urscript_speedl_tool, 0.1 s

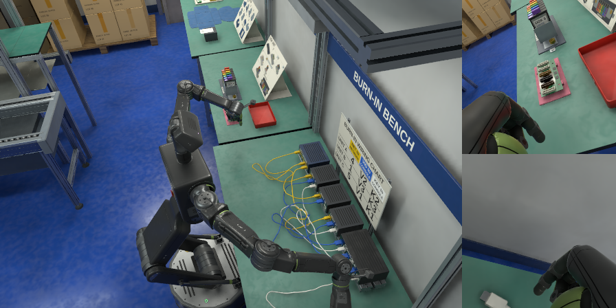R 323 1440 534, 10 99 -2, -16 0 -99, 13, tips 15 27 125, 15 67 126, 6 44 74, -10 40 66, -21 39 60. L -60 1327 1596, 15 99 7, 37 0 -93, 9, tips 15 -30 124, 15 -64 125, 6 -43 74, -10 -41 66, -21 -39 60. Base. Camera 1498, -6 70 71, 100 8 0

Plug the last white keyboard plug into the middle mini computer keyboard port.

speedl(in_tool([0.063, -0.001, 0.060, 0.00, 0.00, 0.00]), a=5) # right
rq_move(214) # right
set_thumb([0.000, 0.000, 0.000]) # right
set_index([0.000, 0.000, 0.000]) # right
set_middle([0.000, 0.000, 0.000]) # right
set_ring([0.000, 0.000, 0.000]) # right
set_little([0.000, 0.000, 0.000]) # right
speedl(in_tool([0.000, 0.000, 0.000, 0.00, 0.00, 0.00]), a=5) # left
rq_move(232) # left
set_thumb([0.000, 0.000, 0.000]) # left
set_index([0.000, 0.000, 0.000]) # left
set_middle([0.000, 0.000, 0.000]) # left
set_ring([0.000, 0.000, 0.000]) # left
set_little([0.000, 0.000, 0.000]) # left
set_base([0.000, 0.000, 0.00])
